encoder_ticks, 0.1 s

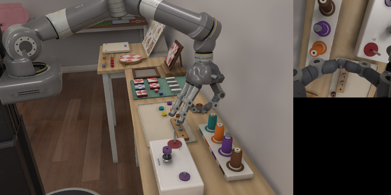R joints -16 72 -76 83 40 86 92, 631 -297 1026, -3 -14 -99, -100 -4 3, 12, tips 0 -21 157, 30 98 176, 0 14 160, -30 103 173. Torso joints 870. Base. Camera 241 -997 1485, 23 86 -46, 96 -28 -4
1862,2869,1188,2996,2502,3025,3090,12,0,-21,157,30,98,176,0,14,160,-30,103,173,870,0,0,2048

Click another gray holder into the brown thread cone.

1949,2875,1214,2899,2492,3028,3044,0,0,-10,152,30,98,175,0,-4,149,-30,109,170,870,0,0,2048
